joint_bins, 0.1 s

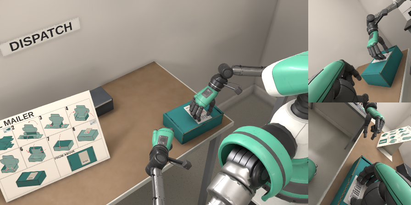R joints 52 47 -61 106 85 -64 -37, 419 -73 83, 0 0 -100, 11 99 0, 40, tips 15 19 124, 21 74 125, 4 73 125, -12 75 122, -28 77 109. L joints -18 70 -7 127 118 -16 -64, 394 155 118, 36 -45 -82, -50 64 -58, 22, tips 15 -21 125, 16 -72 125, 6 -44 74, -10 -40 66, -21 -40 59. Torso joints 328. Base. Camera -209 762 1137, 54 -48 -69, -65 -76 1

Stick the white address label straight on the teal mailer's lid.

131 131 132 132 132 123 130 175 128 123 128 128 133 128 128 134 128 128 132 128 128 131 128 127 128 129 128 128 128 128 102 128 132 128 128 123 128 128 128 128 128 128 128 128 128 128 128 128 128 128
